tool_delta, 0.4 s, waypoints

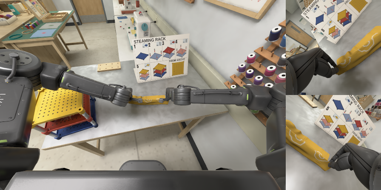R 147 493 354, 0 100 7, 0 -7 100, 0, tips 13 33 105, 14 44 106, 5 38 53, -8 36 47, -18 35 43. L -75 494 353, 0 100 7, 0 7 -100, 0, tips 14 -33 103, 14 -45 104, 6 -38 53, -9 -36 47, -18 -35 43. Base. Head 0 52. Camera 562, 0 79 61, 100 0 0

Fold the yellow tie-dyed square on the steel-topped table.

R499473520496500500501t502514495i503485494m500500500r500500500l500500500 L501526520504500502500t500492497i501507497r500500500l500500500 B500500500 E500500
